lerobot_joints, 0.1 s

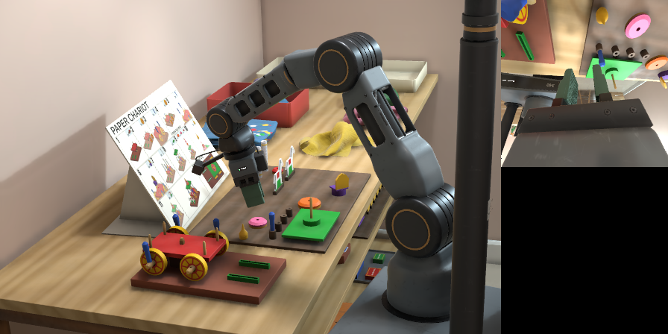R joints 12 25 97 -10 68 -37, 479 -118 125, -21 -12 -97, 49 -87 0, 28. Torso joints 408. Base. Camera -351 1333 815, 47 -81 -35, -87 -48 -5
{"j1.pos": 11.8, "j2.pos": 25.4, "j3.pos": 97.4, "j4.pos": -9.8, "j5.pos": 68.4, "j6.pos": -36.5, "grip.pos": 30, "t1.pos": 408.3, "forward.pos": 0.0, "left.pos": 0.0, "turn_left.pos": 0.0}

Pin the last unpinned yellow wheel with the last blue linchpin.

{"j1.pos": 15.5, "j2.pos": 25.8, "j3.pos": 98.7, "j4.pos": -11.2, "j5.pos": 66.2, "j6.pos": -39.3, "grip.pos": 30, "t1.pos": 408.3, "forward.pos": 0.0, "left.pos": 0.0, "turn_left.pos": 0.0}
